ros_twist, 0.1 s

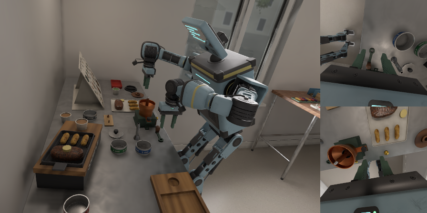R 465 -128 194, 0 -1 -100, -5 -100 1, 36. L 446 226 122, 1 0 -100, 100 -7 1, 46. Base. Camera 858 1019 637, -37 -83 -43, -93 33 16

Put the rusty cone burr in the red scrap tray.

right_twist: {linear: {x: 0.039, y: 0.249, z: 0.036}, angular: {x: 0.01, y: 0.01, z: -0.04}}
right_gripper: {position: 0.036}
left_twist: {linear: {x: 0.000, y: 0.000, z: 0.000}, angular: {x: 0.00, y: 0.00, z: 0.00}}
left_gripper: {position: 0.046}
cmd_vel: {linear: {x: 0.000, y: 0.000}, angular: {z: 0.00}}
